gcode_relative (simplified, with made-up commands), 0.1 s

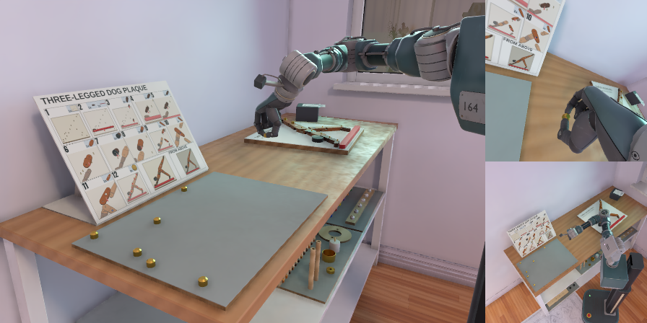R 378 -424 117, 0 0 -100, 29 -96 0, 3, tips 18 33 106, 19 59 108, 7 45 64, -10 42 57, -22 41 52. Base. Camera 702 527 368, -25 -92 -31, -97 26 0

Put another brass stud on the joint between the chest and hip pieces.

G91 G1 X-17.8 Y-21.7 Z-0.1 A0.4 B0.0 C-1.6 S0.0
